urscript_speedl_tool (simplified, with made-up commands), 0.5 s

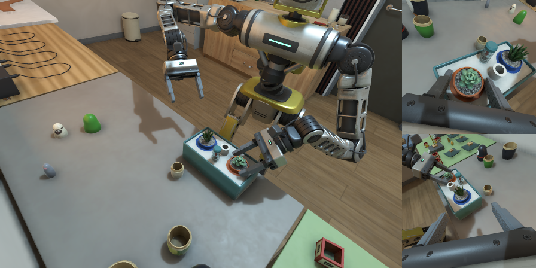R -6 392 597, 30 61 -73, -92 0 -39, 90. L 169 482 403, -77 63 -10, -13 0 99, 67. Base. Camera 572, 7 68 73, 99 -10 0

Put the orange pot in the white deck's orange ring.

right: speedl(in_tool([0.000, 0.000, 0.000, 0.00, 0.00, 0.00]), a=5)
right: rq_move(47)
left: speedl(in_tool([0.041, -0.001, -0.047, 0.00, 0.00, 0.00]), a=5)
left: rq_move(101)
set_base([0.000, 0.000, 0.000])
